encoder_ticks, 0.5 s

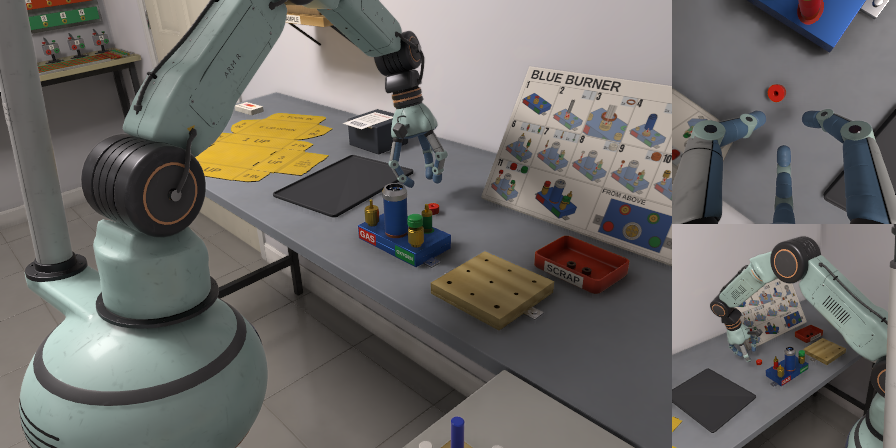R joints -2 39 82 -19 57 -67, 553 -52 922, -6 -27 -96, 17 95 -28, 48, tips 0 -32 147, 28 16 146, -28 16 147. Torso joints 276. Base. Camera -367 -664 1404, 64 61 -46, 65 -75 -9
2030,2493,2977,1832,2693,1288,48,0,-32,147,28,16,146,-28,16,147,276,0,0,2048

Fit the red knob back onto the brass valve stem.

2110,2468,3007,2055,2634,1080,49,0,-32,147,28,16,146,-27,17,147,276,0,0,2048
